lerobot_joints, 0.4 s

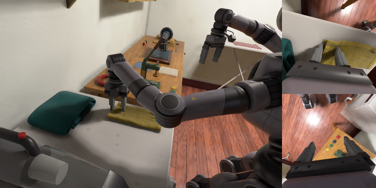R joints 112 -5 -84 71 -71 101 -101, 398 65 211, 0 0 -100, 0 100 0, 94. L joints 52 65 -36 69 73 -105 133, 435 545 17, -6 -7 -100, -68 -73 9, 40. Torso joints 318. Camera -130 840 463, 70 -51 -50, -52 -84 12
{"right_j1.pos": 111.6, "right_j2.pos": -4.7, "right_j3.pos": -83.6, "right_j4.pos": 70.9, "right_j5.pos": -70.9, "right_j6.pos": 100.9, "right_j7.pos": -101.3, "right_grip.pos": 100, "left_j1.pos": 51.7, "left_j2.pos": 65.2, "left_j3.pos": -36.2, "left_j4.pos": 69.4, "left_j5.pos": 73.3, "left_j6.pos": -104.7, "left_j7.pos": 132.7, "left_grip.pos": 43, "t1.pos": 317.6}

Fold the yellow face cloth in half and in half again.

{"right_j1.pos": 111.6, "right_j2.pos": -4.7, "right_j3.pos": -83.7, "right_j4.pos": 70.8, "right_j5.pos": -70.9, "right_j6.pos": 100.8, "right_j7.pos": -101.4, "right_grip.pos": 100, "left_j1.pos": 53.1, "left_j2.pos": 65.2, "left_j3.pos": -38.5, "left_j4.pos": 68.4, "left_j5.pos": 75.1, "left_j6.pos": -105.3, "left_j7.pos": 132.7, "left_grip.pos": 36, "t1.pos": 318.0}
